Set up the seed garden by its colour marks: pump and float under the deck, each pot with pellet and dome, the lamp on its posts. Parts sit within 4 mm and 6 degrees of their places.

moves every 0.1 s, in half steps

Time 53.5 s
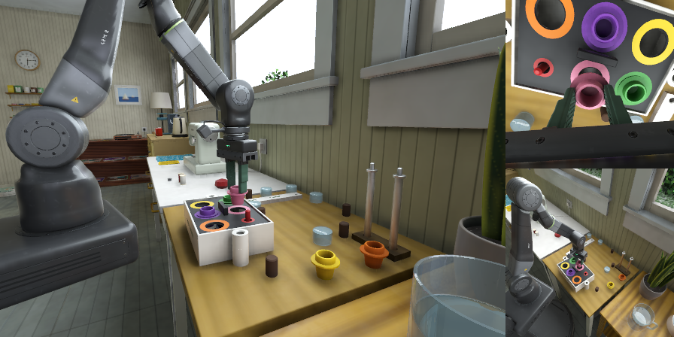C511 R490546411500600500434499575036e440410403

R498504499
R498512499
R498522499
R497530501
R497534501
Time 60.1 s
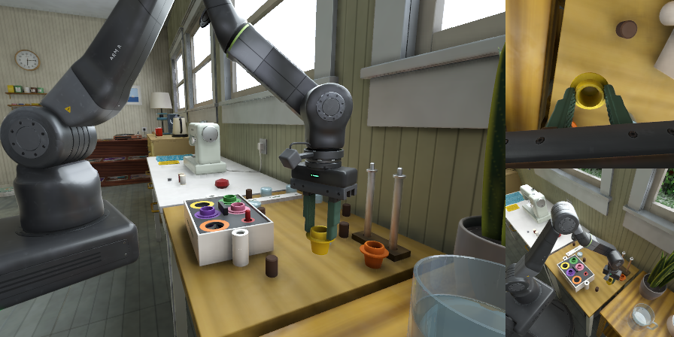C511 R532552365500600500431500572037e471428381

R443420547500490500500
R429438561500490500500
R419454567500490500500
R415470571500490500500
R412480572500490500500
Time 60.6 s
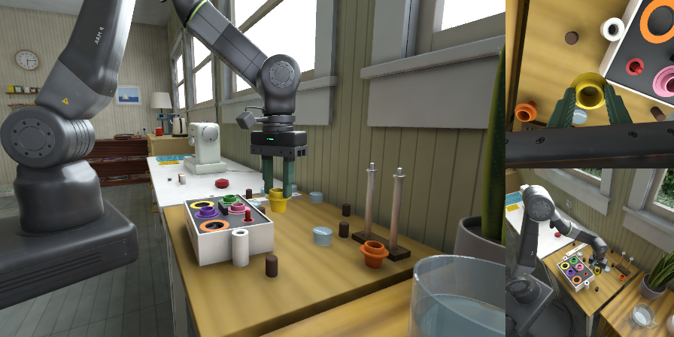C511 R511539382501600500424501565037e451413389

R412488572501488503500
R411490574501488503500
R413490575502490501500
R413490575500490500500
R411492574500490500500
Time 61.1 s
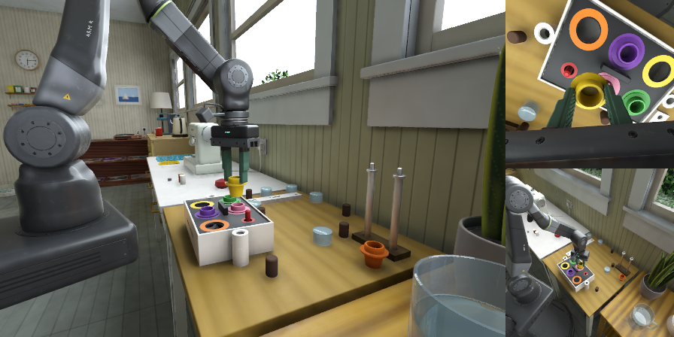C511 R488537402500600499418501557037e433406395

R413496575502490501500
R413502575502490501500
R417512570502490501500
R430526559502492501500
R449536544502492501500
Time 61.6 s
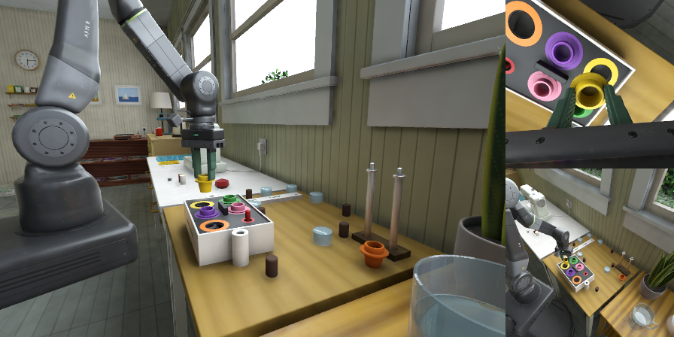C511 R467540419500600500413500550037e420403400

R471536526
R487528512
R498516504500498500500
R500504500500498500500
hold
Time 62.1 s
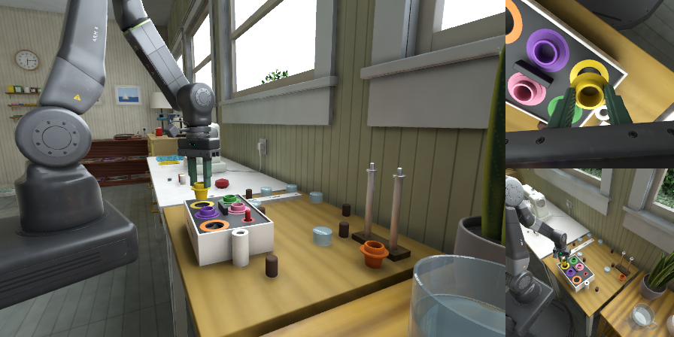C511 R464545422500600500412500548037e424405406

hold
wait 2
R500500500
R502502501
hold
hold
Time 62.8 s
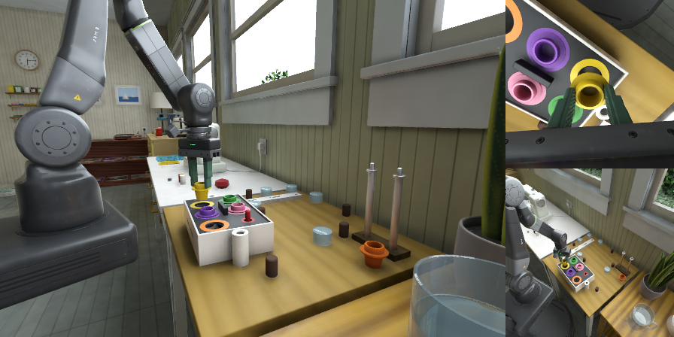C511 R465546422500600500412500548037e424405406

hold
R498504499
R498512499
R498524499
R499532497
R501534498
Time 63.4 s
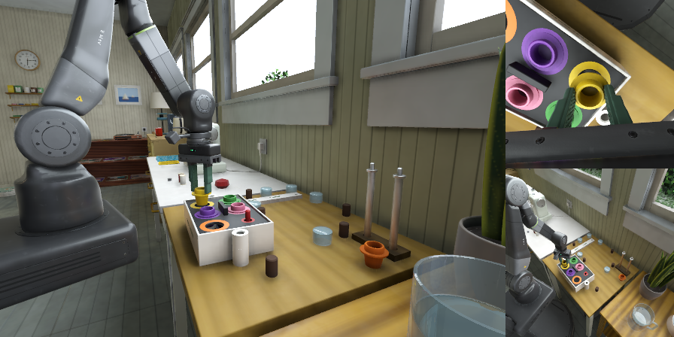C511 R465550422500600500412500548037e428408410

R500532500
R498526499
R498520499
R498512499
R498508499500500500513
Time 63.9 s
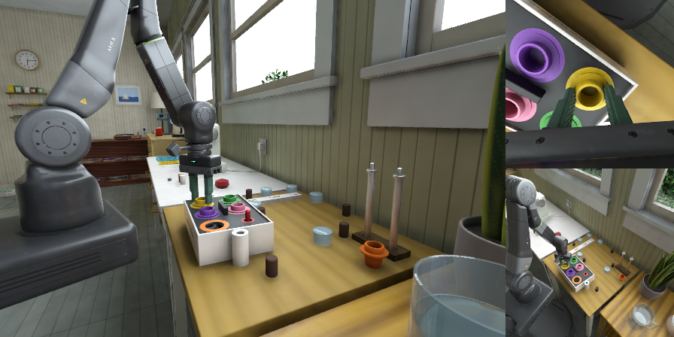C511 R465557422500600500412500548037e434411415

R498504499
hold
R500500500
hold
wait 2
R500486500
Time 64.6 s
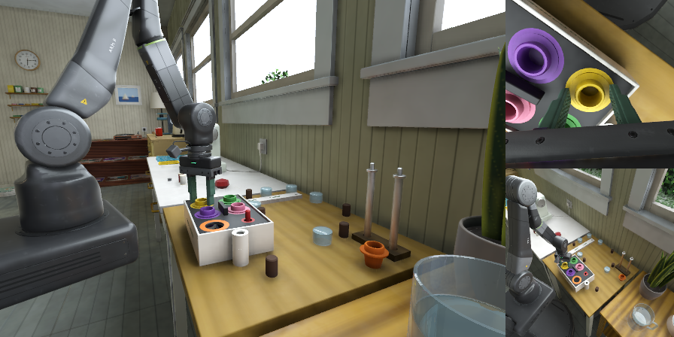C511 R465558422500600500412500548050e435412416

R503472499
R519462489
R541460476500500500506
R568470463
R587484452
